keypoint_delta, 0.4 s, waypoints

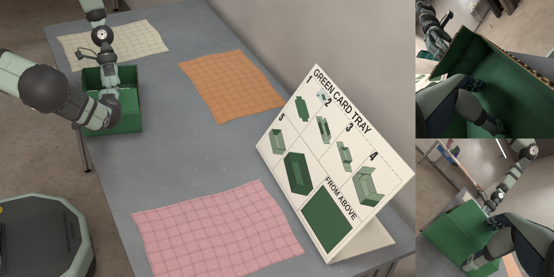R -267 884 1065, -6 91 42, -13 -42 90, 81, tips 13 -11 103, 18 89 104, 3 90 105, -11 90 102. L -293 969 1222, 3 100 -3, -28 4 96, 81, tips 12 11 102, 18 -89 104, 3 -90 105, -11 -90 102. Base. Camera 982, 1 68 73, 100 -2 0

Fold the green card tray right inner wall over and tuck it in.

R500502504498493513502507485t500512501i500484501m500487500r500488500 L500511501499500496495502509t499494501i500500500m500508503r500501500 B500500500
